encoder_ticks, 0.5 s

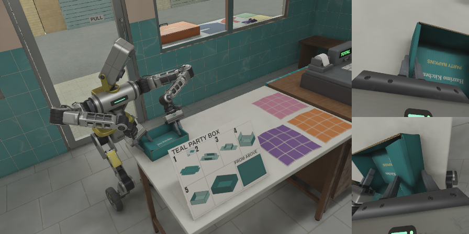R joints 124 33 -123 102 -48 48 56, 450 -53 896, 6 47 -88, -11 -88 -47, 57. L joints 111 49 -109 123 64 -68 74, 481 160 876, 59 -6 -81, -12 -99 -1, 9. Torso joints 269. Base. Camera 1429 -540 1732, -69 49 -54, 63 77 -10
3457,2427,645,3211,1497,2599,2681,57,3311,2606,805,3450,2780,1278,2895,9,269,0,0,2048

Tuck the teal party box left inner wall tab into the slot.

3463,2418,638,3213,1488,2597,2691,57,3311,2603,804,3449,2779,1276,2895,6,269,0,0,2048
